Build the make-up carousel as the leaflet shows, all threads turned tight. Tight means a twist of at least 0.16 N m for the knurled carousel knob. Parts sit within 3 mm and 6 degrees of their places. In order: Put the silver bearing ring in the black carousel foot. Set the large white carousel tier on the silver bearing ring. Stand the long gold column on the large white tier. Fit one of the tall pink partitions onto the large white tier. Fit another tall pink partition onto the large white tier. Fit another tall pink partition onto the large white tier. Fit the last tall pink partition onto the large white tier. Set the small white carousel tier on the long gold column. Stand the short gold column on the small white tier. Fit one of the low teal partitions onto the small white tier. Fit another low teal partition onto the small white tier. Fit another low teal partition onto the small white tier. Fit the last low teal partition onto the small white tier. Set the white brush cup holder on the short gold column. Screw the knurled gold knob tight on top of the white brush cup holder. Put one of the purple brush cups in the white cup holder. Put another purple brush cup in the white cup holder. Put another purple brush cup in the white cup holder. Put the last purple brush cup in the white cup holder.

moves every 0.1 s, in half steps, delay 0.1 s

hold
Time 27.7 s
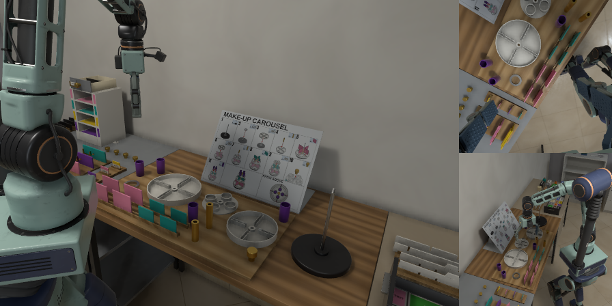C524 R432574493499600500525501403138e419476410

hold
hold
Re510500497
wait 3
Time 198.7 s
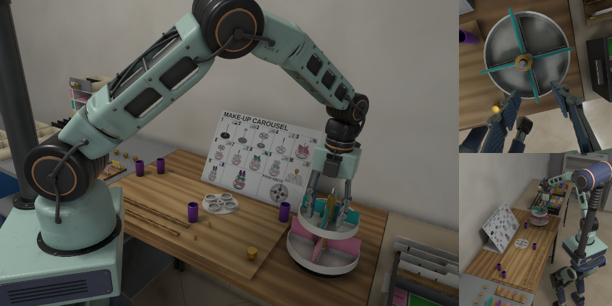C524 R567614420500600501586501448060e500503380

R499468503
R488456512
R467458529
R447470547
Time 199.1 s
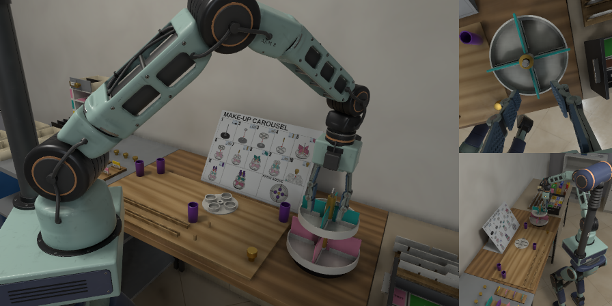C524 R565607422500600502586501448060e496499381

R434478561
R428492568
R427514566
R428532563
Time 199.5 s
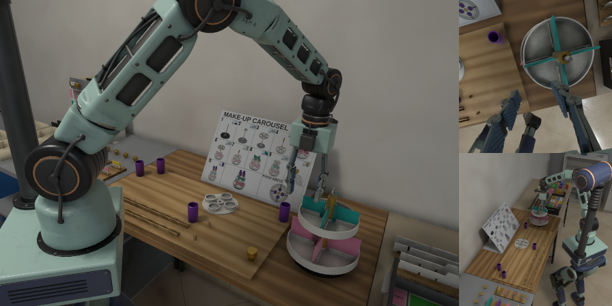C524 R550604435500600501586500448060e489493387

R431542564
R432546561
R432550561500500500500
R432548561
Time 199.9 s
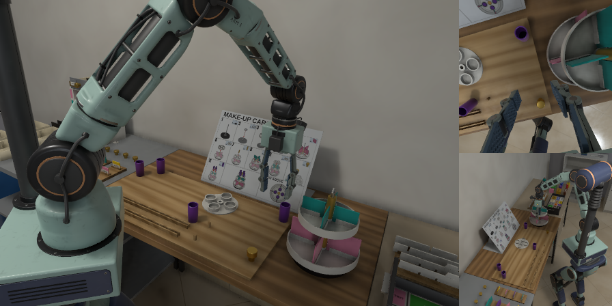C524 R535613449500600501585500448060e487493395

R432546561e504514540
R430546562
R430548562
R430546562500500500500
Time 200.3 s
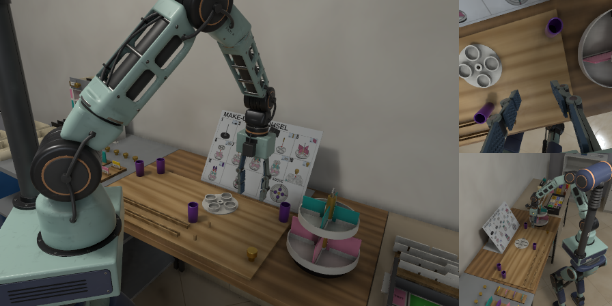C524 R519624462500600500585500448060e487497405

R431544560
R432544561
R431544560
R439538554500500500500
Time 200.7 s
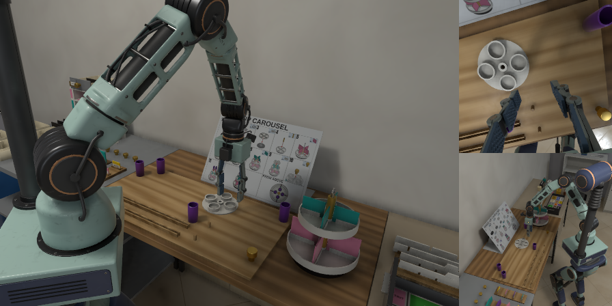C524 R504634476500600500585500448060e485502419

R455528539
R472518525
R487506511
hold
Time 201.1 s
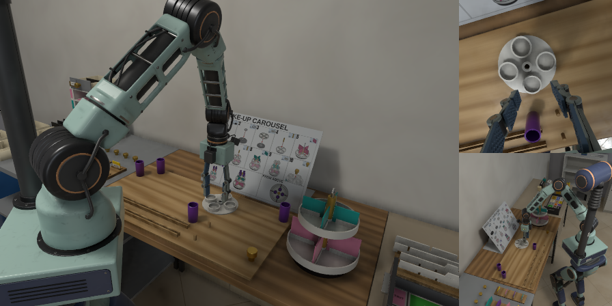C524 R495639483500600500585500448060e482505425

hold
R499522503
R498544505
R498550505500502500500
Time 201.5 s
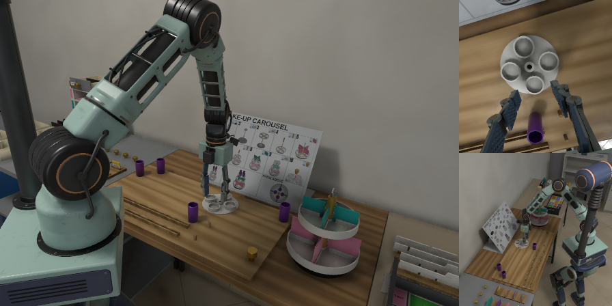C524 R494642483500600500585500448060e483508428

R501540502
R499522498
R500508500
hold
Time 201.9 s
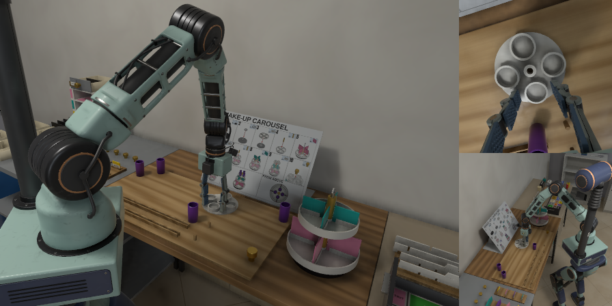C524 R494649484500600500585500447060e484511430

hold
R499500498500500500460
R499498498500500500460
R500498500500500500460
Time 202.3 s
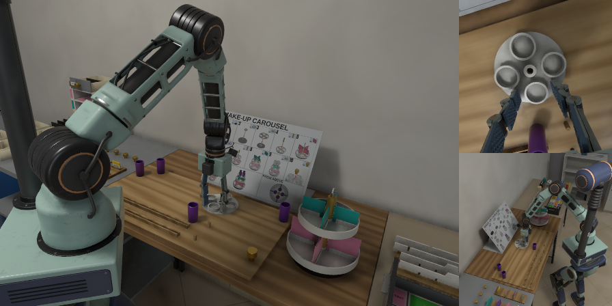C524 R494649484500600500585500447060e484511430

hold
hold
hold
R500500500500500500460
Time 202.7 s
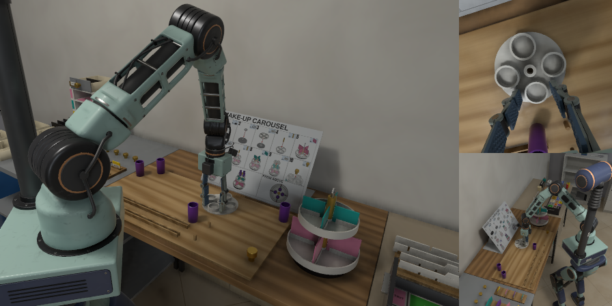C524 R494649484500600500585500447044e484511430

R500500500500500500460
R500500500500500500490
R500500500500500500490
R502496499500500500490
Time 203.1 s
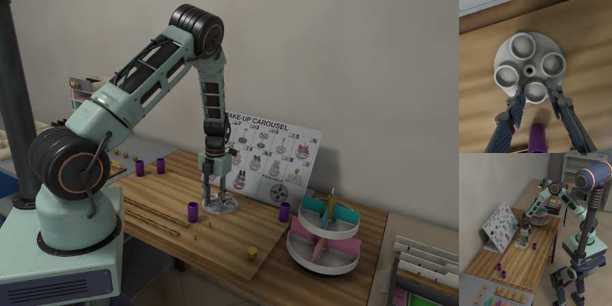C524 R494649484500600500585500447041e484511430

R504474498
R508448494
R529428482
R553424468
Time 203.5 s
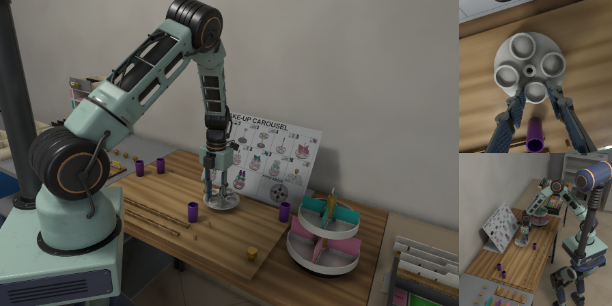C524 R497640482500600500585500447041e483505424

R570428456
R575436453
R580438453
R579440451
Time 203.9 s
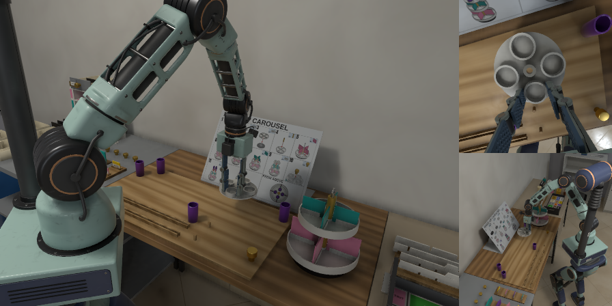C524 R513625472500600500585500447041e486498411

R580440449e513486445
R579440451
R579442451500500500500
R579440451
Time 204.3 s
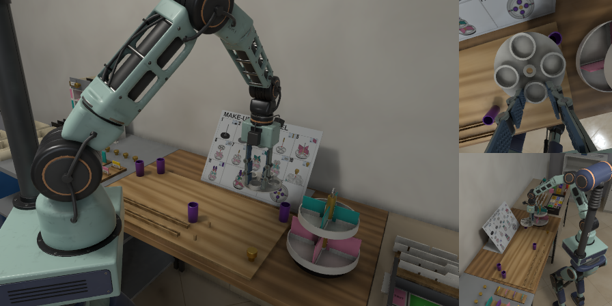C524 R531612462500600501585501447041e488496400

R580440449
R580440449
R577442448
R572448450
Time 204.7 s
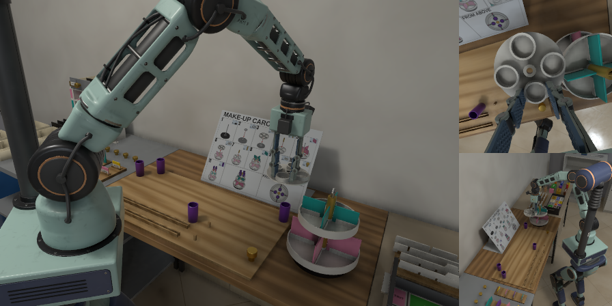C524 R548598450500600501585501448041e490495393

R561456460
R542470471
R520486486
R507496497
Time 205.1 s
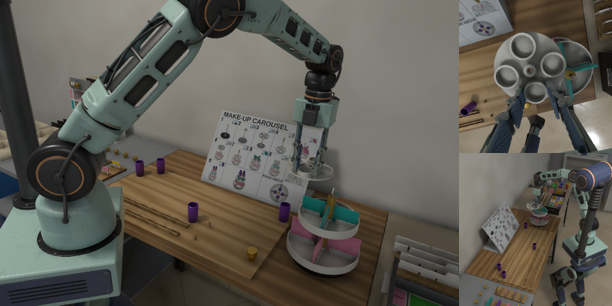C524 R558591444500600501585501448041e492497390

hold
R500500500500498500500
hold
hold
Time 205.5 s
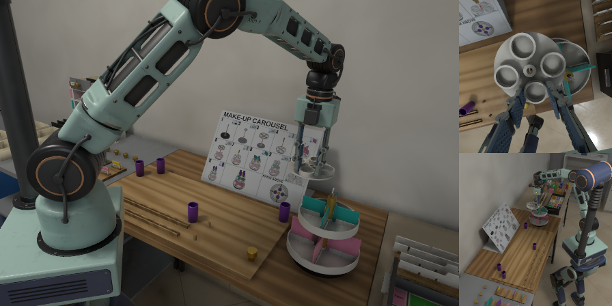C524 R558591444500600501586500448041e492497391

R510500480
R523502456
R534502437502500499500
R537502434
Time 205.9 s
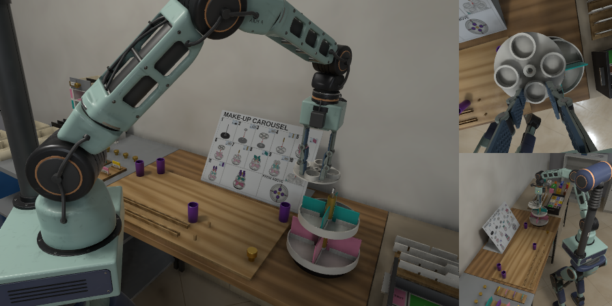C524 R562592436500600501586500448041e493497387

R534502437
R530504446
R519512466
R507518488
